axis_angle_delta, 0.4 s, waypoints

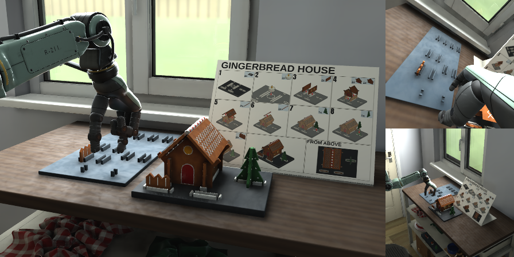R 534 -90 85, -27 5 -96, 93 -26 -27, 40, tips 20 15 149, 19 97 150, 8 52 89, -13 48 80. Base. Camera -195 -501 351, 93 27 -26, 28 -96 2

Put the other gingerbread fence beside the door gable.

position: 1.2 2.8 -0.3; rotation: -0.08 -0.16 -0.98 25.4; thumb: 0.0 -0.1 0.0; index: 0.0 0.0 0.0; middle: 0.0 0.0 -0.1; ring: 0.0 0.0 0.0
base: 0.0 0.0 0.0
